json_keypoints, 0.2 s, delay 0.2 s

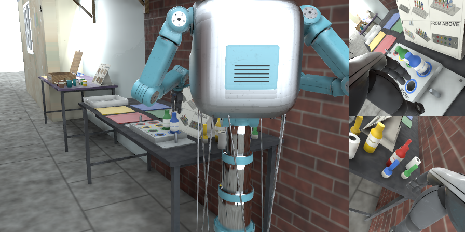R 250 -240 178, 0 0 -100, 98 18 0, 96, tips 15 -12 123, 21 106 124, 4 106 125. L 366 242 198, 0 0 -100, -97 -25 0, 52, tips 15 -14 125, 21 -80 126, 4 -81 126. Base. Camera -1246 261 532, 98 0 -22, 0 -100 0
{"right": {"points": [250.2, -239.9, 298.1, 193.1, -250.5, 178.1, 307.3, -230.2, 178.0], "thumb": [15.0, -12.0, 123.1], "index": [21.2, 105.6, 124.3], "middle": [4.0, 106.3, 125.3]}, "left": {"points": [365.9, 242.0, 317.6, 331.0, 232.7, 197.7, 400.4, 250.9, 197.5], "thumb": [15.5, -13.6, 124.7], "index": [20.6, -80.0, 125.6], "middle": [4.0, -80.5, 125.6]}, "base": [0.0, 0.0, 0.000]}

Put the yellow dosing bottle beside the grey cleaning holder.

{"right": {"points": [250.5, -240.1, 297.9, 193.3, -250.8, 178.0, 307.5, -230.4, 177.8]}, "left": {"points": [366.5, 241.9, 317.3, 331.6, 232.5, 197.3, 401.0, 250.8, 197.2], "thumb": [15.6, -12.8, 124.7]}, "base": [2.9, 1.3, -0.162]}
